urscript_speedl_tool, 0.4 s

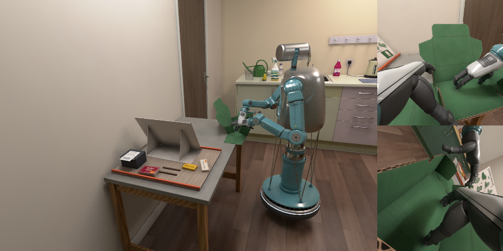R 384 756 1813, -29 95 12, -43 -2 -90, 91, tips 13 -6 124, 20 100 125, 4 99 125. L 384 693 1670, 11 74 66, 95 12 -29, 96, tips 15 31 111, 21 -125 110, 4 -127 110. Base. Camera 771, -2 37 93, 100 6 0

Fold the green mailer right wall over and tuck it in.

speedl(in_tool([0.000, 0.000, 0.000, 0.00, 0.00, 0.00]), a=5) # right
rq_move(22) # right
set_thumb([0.000, 0.000, 0.000]) # right
set_index([0.000, 0.000, 0.000]) # right
set_middle([0.000, 0.000, 0.000]) # right
speedl(in_tool([-0.008, -0.058, 0.030, 0.00, 0.00, 0.00]), a=5) # left
rq_move(0) # left
set_thumb([0.001, -0.014, 0.009]) # left
set_index([0.000, 0.012, 0.009]) # left
set_middle([0.000, 0.010, 0.007]) # left
set_base([0.000, 0.000, 0.000])
